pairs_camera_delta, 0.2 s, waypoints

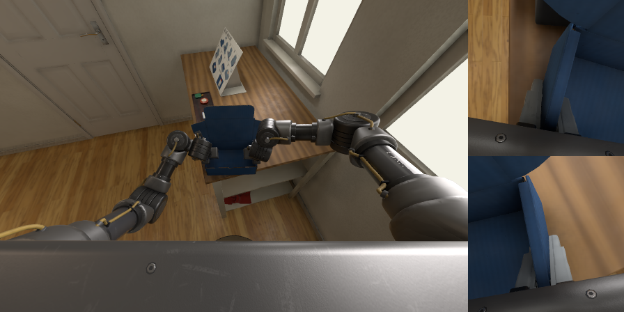R 98 -1 783, 0 9 100, 100 -2 0, 10. L -127 4 787, -1 13 99, 100 -8 2, 11. Base. Head 0 56. Camera 1476, 0 -56 -83

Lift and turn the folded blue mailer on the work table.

R: position x=-2 y=-14 z=-23 rotation rx=-0.3 ry=-0.3 rz=+0.0 grip=-3 | L: position x=-1 y=-14 z=-25 rotation rx=+0.7 ry=+0.1 rz=+0.6 grip=-3 | base forward=+0 left=+0 turn_left=+0.0
